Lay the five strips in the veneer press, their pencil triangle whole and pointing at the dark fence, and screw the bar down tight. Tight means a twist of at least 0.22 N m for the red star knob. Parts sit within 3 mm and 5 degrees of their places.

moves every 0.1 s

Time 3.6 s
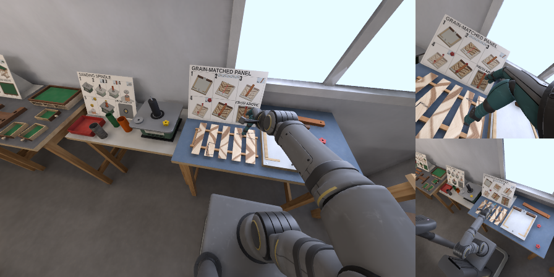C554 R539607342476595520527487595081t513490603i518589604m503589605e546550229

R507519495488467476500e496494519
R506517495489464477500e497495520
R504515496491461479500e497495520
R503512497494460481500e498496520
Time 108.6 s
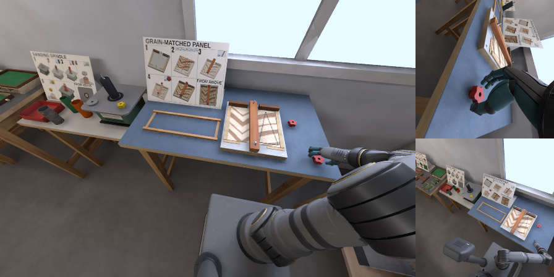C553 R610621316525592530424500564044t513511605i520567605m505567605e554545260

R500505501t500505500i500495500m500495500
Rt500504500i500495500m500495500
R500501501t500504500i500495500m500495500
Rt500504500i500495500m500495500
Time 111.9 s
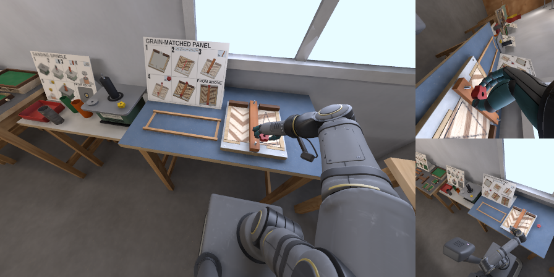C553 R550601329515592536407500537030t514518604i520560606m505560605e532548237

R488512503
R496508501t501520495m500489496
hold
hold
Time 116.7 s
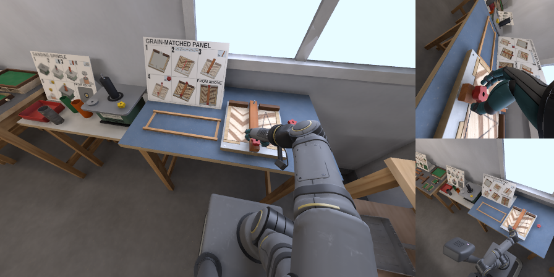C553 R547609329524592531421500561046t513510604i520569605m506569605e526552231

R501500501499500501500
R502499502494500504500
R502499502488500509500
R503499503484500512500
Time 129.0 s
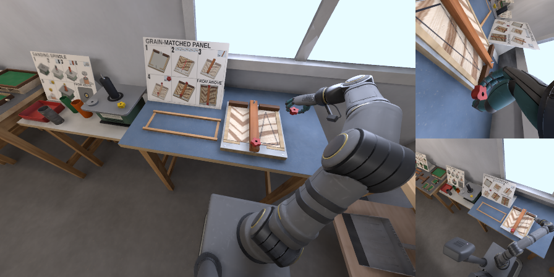C553 R597605369519592534413500549031t513517604i520560605m505561605e567553280

hold
hold
hold
R485496510
R469493520
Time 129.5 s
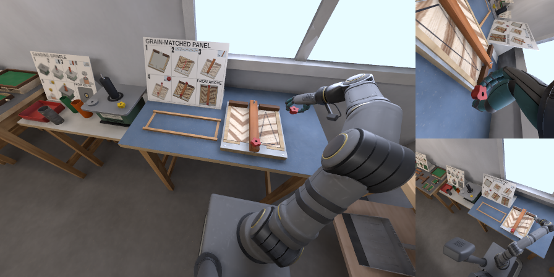C553 R597605369519592534413500550031t513517604i520560605m505561605e566553280

R455491528
R449492531
R447492532
R447493532
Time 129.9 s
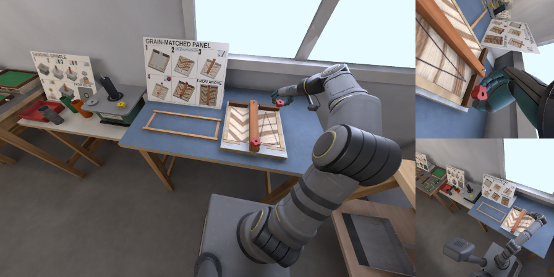C553 R583602378519592534413500550031t513517604i520560605m505561605e562553283

R448493531500499500500
R450495530
R457501526
R467509520
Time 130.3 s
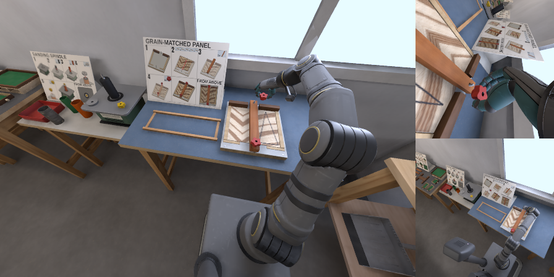C553 R564600389519592533413500549031t513517604i520560605m505561605e559555288

R480512512501500500500
R490512505
R497508502
hold
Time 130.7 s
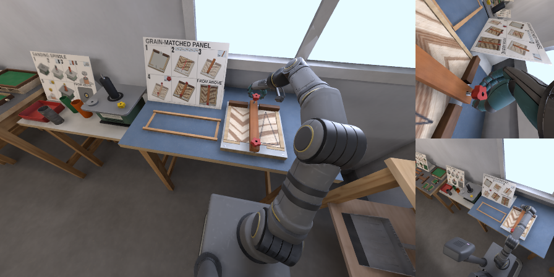C553 R559604392519592534413500549031t513517604i520560605m505561605e558556290

hold
hold
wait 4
R501501499
R501502499
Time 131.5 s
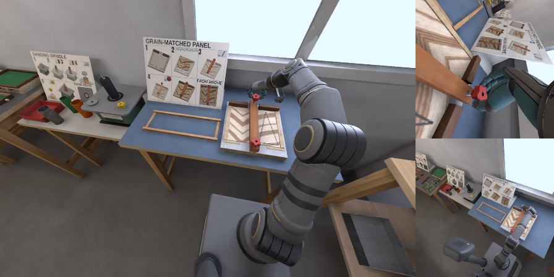C553 R559605393519592534413500549031t513517604i520560605m505561605e558556290

R501504499
R501506499
hold
hold
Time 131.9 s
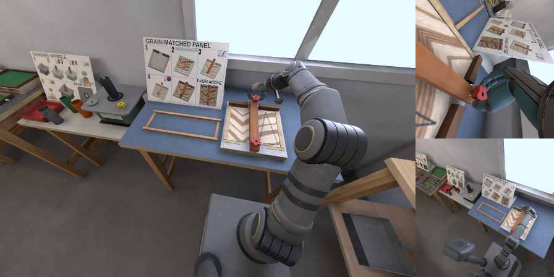C553 R559606392519592534413500549031t513517604i520560605m505561605e558556290

hold
Ri498492498m501493498
hold
hold
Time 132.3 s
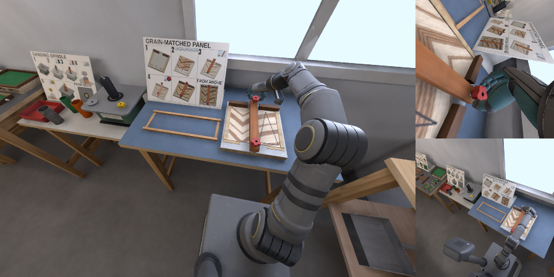C553 R559607392519592534413500549031t513517604i519560605m506560605e558556290

hold
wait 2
R501504500
R501508500
R501508500
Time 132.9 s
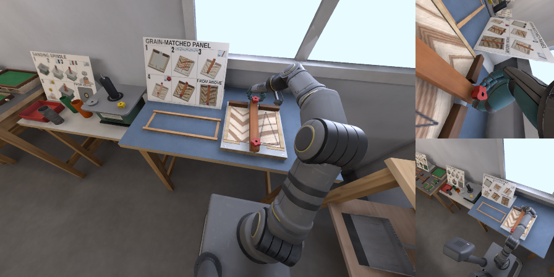C553 R559608392519592534413500549031t513517604i519560605m506561605e558556290

hold
hold
Rt501517496i499491498m499492498
Rt501519496i499490498m499491498
Rt502521495i499489498m499490497
hold
Rt502520495
Ri499488497m500489497
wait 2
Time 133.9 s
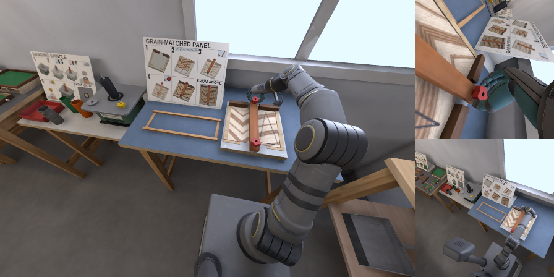C553 R559609392519592534413500549030t512518604i519560605m505561605e558556290

R500501500500508500500
R500501501500516500500
R499501501500522500500
R500501501500524500500t502515496i499492498m500492497
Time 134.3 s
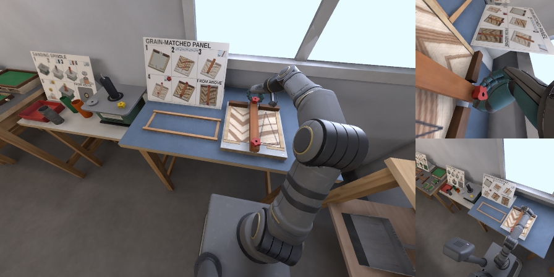C553 R559609392524592530422500563030t511517604i519560605m505561605e556554288

R500500501500518500500t501505499i500497499m500497499
Rt500499500i500501500m500501500
Ri500502500m500501500
Rt500499500i500502500m500502500
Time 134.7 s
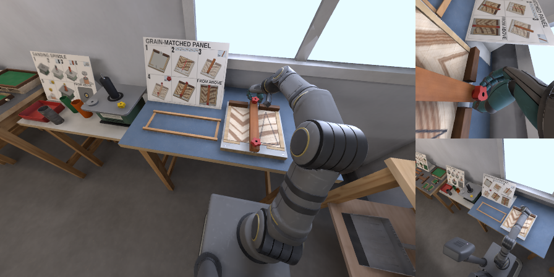C553 R559609392528592527430500572034t511515604i520562605m505562605e553553287

Rt501498500i500502500m500502500
Rt501495500i500505500m500505500
Rt501494500i500507500m500506500
Ri500505500
hold
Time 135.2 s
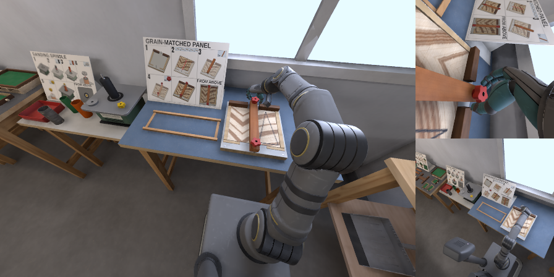C553 R559609392528592527431500572046t512510604i520568605m505569605e553553287

R501500500499500501500
R501500501495500505500t501500500
R502499502490500510500
R503499503486500514500
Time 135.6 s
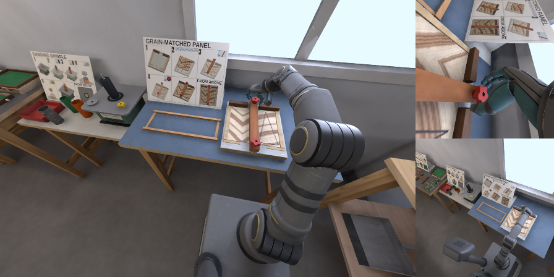C553 R559609393524594523431500572047t513509604i520569605m505569605e554554289

R503499503484500516500
R503499502484500517500
R502499502485500516500
R492500503489500512500
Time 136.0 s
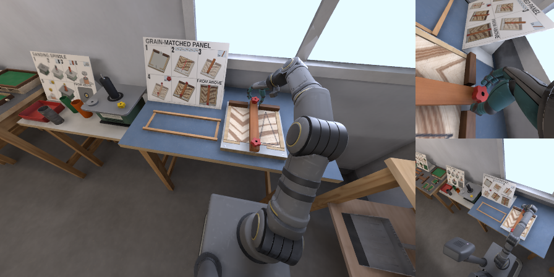C553 R559609393506600505431500572047t513510604i520569605m505569605e558562297

R481501505
R475501507
R477500510
R482500515
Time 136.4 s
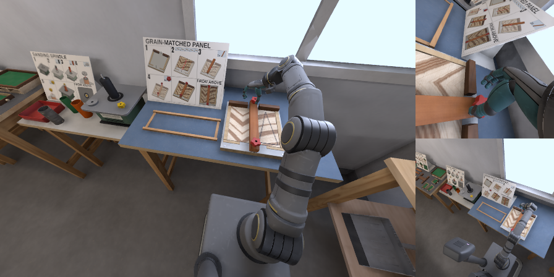C553 R554609394500600500431500572053t513504604i520569605m505569605e557565302

R489500520t499509500
R499501522t496511500
R509501521t493511500
R519502515t491507500
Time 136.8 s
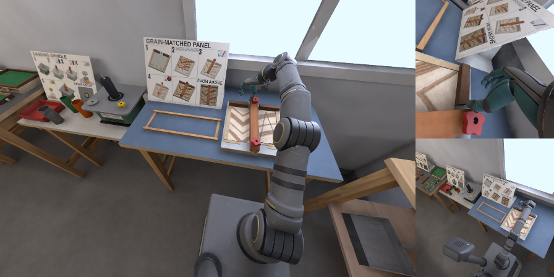C553 R550609401500600500431500572043t521513604i520569605m505569605e557572308

R524502507t489501500
R524502497t489496500
R522502489t490490501
R515502483t494486501
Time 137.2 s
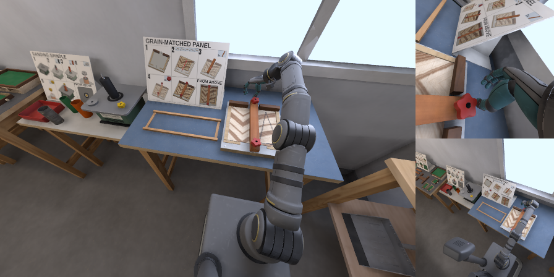C553 R556605404500600500430500571033t507523603i520569605m505569605e560572312

R506501479t499483501
R495500480t502486500
R486500483t505490500
R481500491t508495501
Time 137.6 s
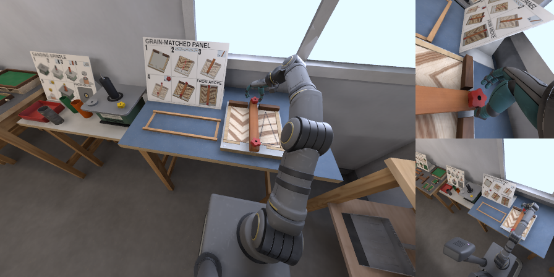C553 R556605398500600500430500571052t502505603i520569605m505569605e560563305

R479500499t511499501
R481500508t512503501
R485500516t509508501
R494500521t504510501
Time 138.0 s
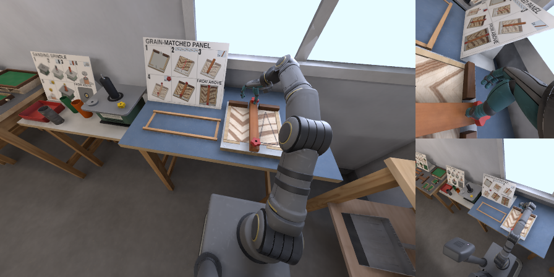C553 R551609396500600500431500572057t518499604i520569605m505569605e557567303

R503501522t498512500
R513501517t497511500
R520501512t492510500
R524502503t489504500
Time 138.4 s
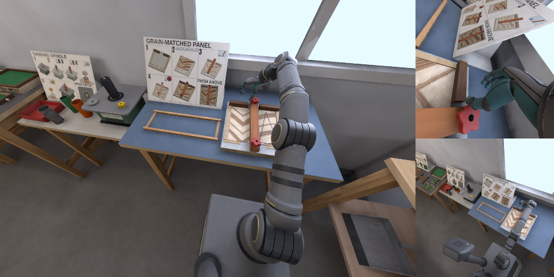C553 R552609402500600500431500572040t526517603i520569605m505569605e558576310

R524502494t487497501
R520502486t488489502
R514502480t486482502
R504503478t491476502
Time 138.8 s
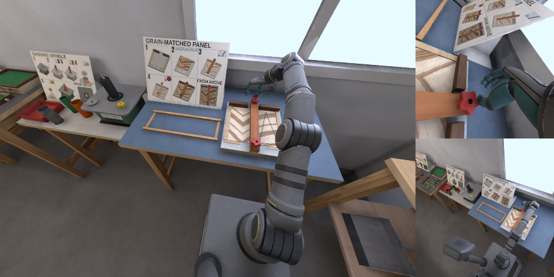C553 R557605403500600500430500571027t511530601i520569605m505569605e561569310

R493503478t497472502
R483501485t506478501
R479500494t510487501
R480500504t510495501
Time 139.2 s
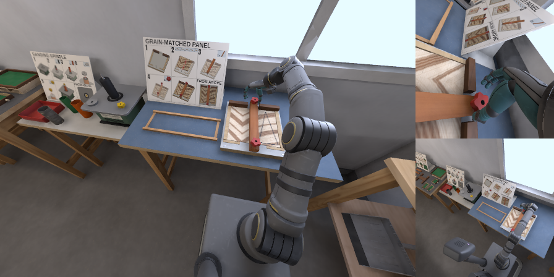C553 R554610394500600500430500572058t504498603i520569605m505569605e558565301

R484500512t510502501
R490499518t509507501
R498500522t504511501
R508501520t498513501
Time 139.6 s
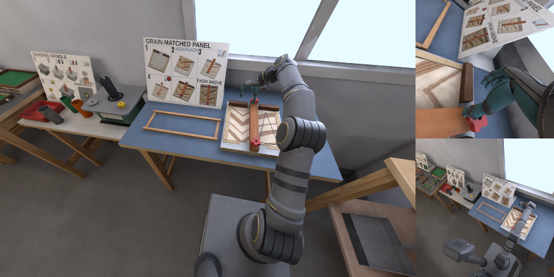C553 R550610399500600500431500572059t523497604i520569605m505569605e557570306

R517501516t492514501
R523502508t486512500
R526503500t482506500
R524503490t482497500
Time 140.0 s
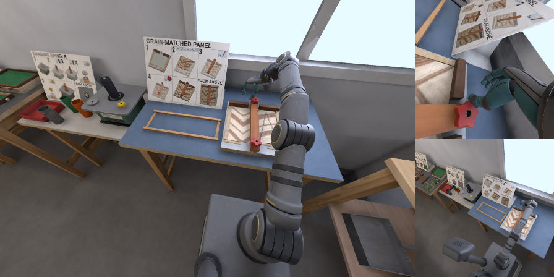C553 R554609402500600500431500572033t523524602i520569605m505569605e559577310

R519503483t485487502
R509504479t488479503
R500504477t494472504
R489503481t499472502
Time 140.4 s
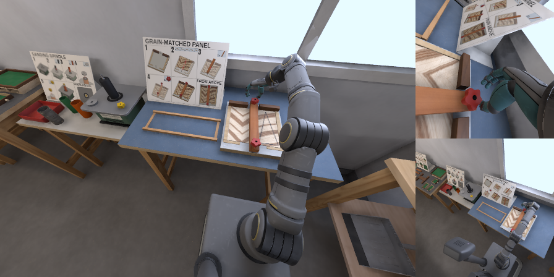C553 R557606400500600500430500571039t499517602i520569605m505569605e561565307

R481501488t506480501
R479500499t509490500
R481500508t512497501
R487500516t513503502
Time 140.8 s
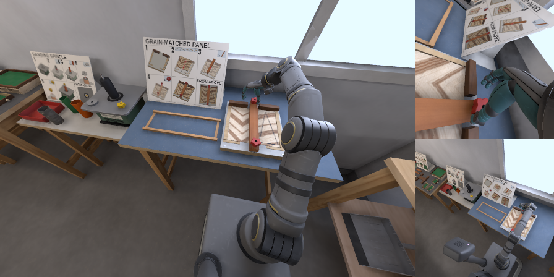C553 R552610395500600500431500572062t507494603i520569605m505569605e558566302

R493500521t510509502
R503500522t503514501
R512501519t499516501
R520502512t493515500
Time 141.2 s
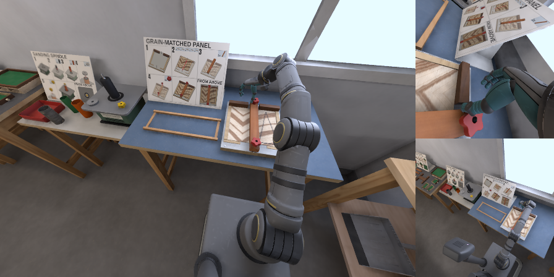C553 R551610401500600500431500572053t530503603i520569605m505569605e558573309

R525502504t488510500
R525503495t485503501
R523503486t484494502
R519503476t485485503
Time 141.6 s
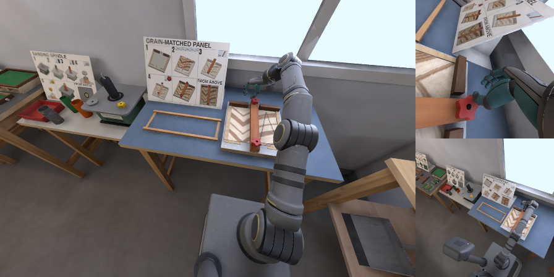C553 R556605404500600500430500571026t520531600i520569605m505569605e561571311

R515503470t484476503
R511503473t489467504
Rt497460505
R501501490t506469501
